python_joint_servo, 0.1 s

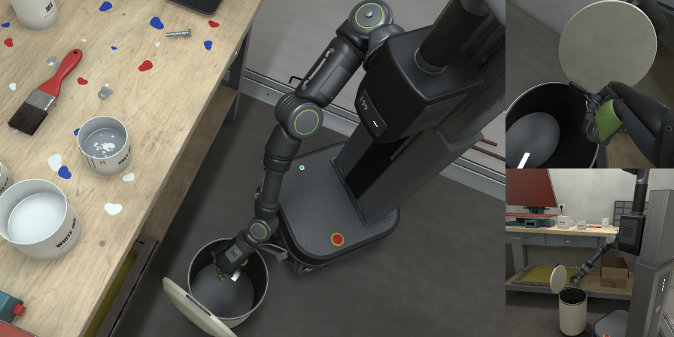R joints 61 -17 33 38 44 27 -77, 483 136 436, 0 0 -100, 96 27 0, 2, tips 18 36 97, 22 57 96, 7 50 65, -12 47 58, -26 45 54. Torso joints 613. Camera 674 350 1736, -26 -34 -90, -91 39 12
arm.servo_j([1.057, -0.301, 0.568, 0.662, 0.768, 0.475, -1.345])
arm.gripper.move(0.002)
arm.move_thumb(0.018, 0.036, 0.097)
arm.move_index(0.022, 0.057, 0.096)
arm.move_middle(0.007, 0.050, 0.065)
arm.move_ring(-0.012, 0.047, 0.058)
arm.move_little(-0.026, 0.045, 0.054)
torso.move(0.613)

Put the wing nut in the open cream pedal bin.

arm.servo_j([1.089, -0.290, 0.574, 0.712, 0.758, 0.490, -1.326])
arm.gripper.move(0.000)
arm.move_thumb(0.018, 0.040, 0.095)
arm.move_index(0.023, 0.055, 0.095)
torso.move(0.587)
